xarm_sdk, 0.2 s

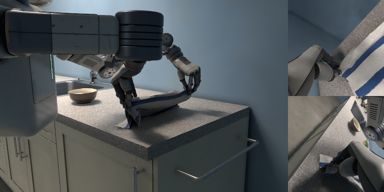R 273 203 997, 17 17 -97, -71 70 0, 0, tips 15 40 125, 22 51 126, 4 49 125, -13 47 122, -28 50 110. L 507 429 993, 16 17 -97, -70 72 1, 0, tips 15 -38 125, 22 -50 125, 5 -49 125, -12 -47 122, -28 -50 110. Camera 344 -597 1182, -2 98 -20, 100 2 -2
right.set_servo_cartesian([273.1, 203.1, 997.3, -179.9, 13.8, -134.8])
right.set_gripper_position(0)
right.move_thumb(14.6, 39.8, 124.7)
right.move_index(21.7, 50.6, 125.8)
right.move_middle(4.0, 48.8, 124.9)
right.move_ring(-12.7, 47.4, 121.6)
right.move_little(-27.6, 49.6, 109.7)
left.set_servo_cartesian([506.9, 429.0, 993.3, 179.6, 13.3, -136.0])
left.set_gripper_position(0)
left.move_thumb(15.0, -38.3, 124.9)
left.move_index(21.5, -49.6, 125.4)
left.move_middle(5.4, -48.8, 125.3)
left.move_ring(-12.5, -47.0, 122.0)
left.move_little(-27.6, -49.6, 109.7)

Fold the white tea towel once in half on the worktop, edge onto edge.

right.set_servo_cartesian([295.5, 180.4, 970.3, -179.8, 13.7, -134.8])
right.move_thumb(20.5, 78.0, 103.5)
right.move_index(18.1, 27.0, 113.5)
right.move_middle(5.0, 38.8, 119.0)
right.move_ring(-12.5, 46.4, 122.1)
right.move_little(-27.5, 49.5, 109.7)
left.set_servo_cartesian([529.3, 406.4, 967.3, 179.6, 13.5, -135.9])
left.move_thumb(20.0, -77.5, 103.3)
left.move_index(18.1, -26.3, 113.7)
left.move_middle(5.1, -38.6, 120.0)
left.move_ring(-12.4, -47.7, 121.9)
left.move_little(-27.5, -49.5, 109.7)
